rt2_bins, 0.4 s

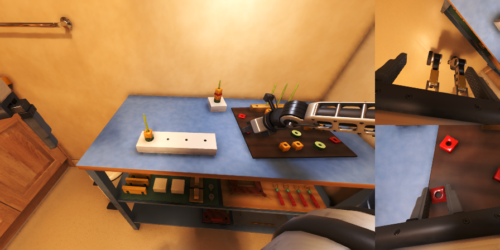R 407 -467 845, 61 -6 -79, -10 -99 0, 27. L 397 169 1054, 0 0 -100, 0 -100 0, 110. Camera 116 -38 1254, 68 -34 -65, -44 -90 0

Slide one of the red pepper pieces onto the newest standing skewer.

0 129 132 142 128 128 128 195 128 128 128 128 128 128 0
